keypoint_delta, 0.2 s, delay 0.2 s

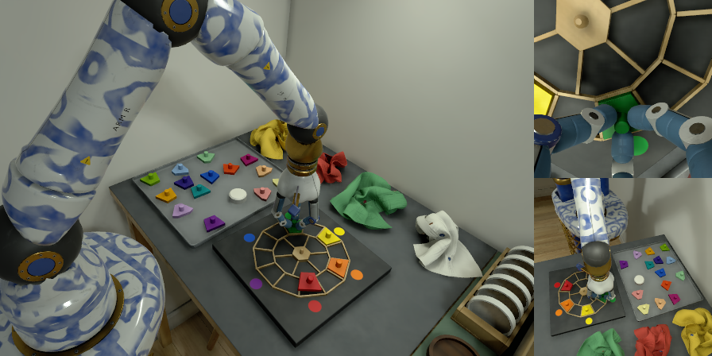R 95 572 566, 1 100 0, -76 1 65, 11, tips 0 -14 146, 11 7 146, -12 6 146. Base. Camera 611, 4 62 78, 100 -6 0

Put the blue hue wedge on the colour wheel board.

R483470515502501497495501503t500498500i503501500m498501500 B500500500
